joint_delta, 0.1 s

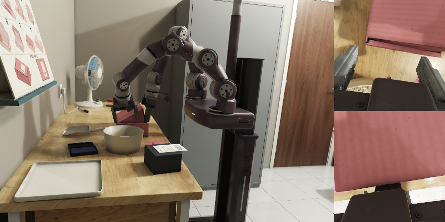R joints -26 11 31 114 -13 17 38, 368 -55 946, 15 0 -99, 0 -100 0, 0. L joints -8 35 24 76 37 56 -103, 485 19 972, -14 -49 -86, -99 -2 17, 94. Torso joints 727. Base. Camera 565 1300 1281, -21 -96 -20, -98 21 6

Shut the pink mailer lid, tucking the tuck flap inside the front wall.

R501506503496496497502501 L510528409562497507547500 B500500500
